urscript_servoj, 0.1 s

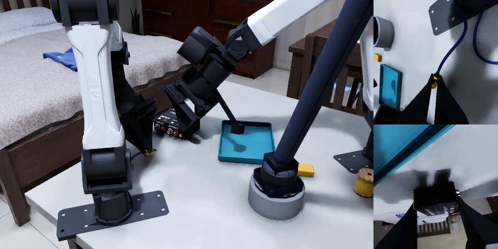R joints 64 18 110 16 105 19, 283 82 36, 48 40 -78, -64 77 0, 70. L joints 9 10 126 73 59 -33, 184 214 44, -49 -44 -75, 37 67 -64, 10. Camera -409 287 442, 84 -23 -50, -28 -96 -1
servoj([1.1103, 0.3071, 1.9180, 0.2799, 1.8284, 0.3322]) # right
rq_move(18) # right
servoj([0.1504, 0.1799, 2.1966, 1.2716, 1.0367, -0.5740]) # left
rq_move(219) # left

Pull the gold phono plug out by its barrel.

rq_move(53) # right
servoj([0.1480, 0.1824, 2.1966, 1.2904, 1.0410, -0.5795]) # left
rq_move(253) # left
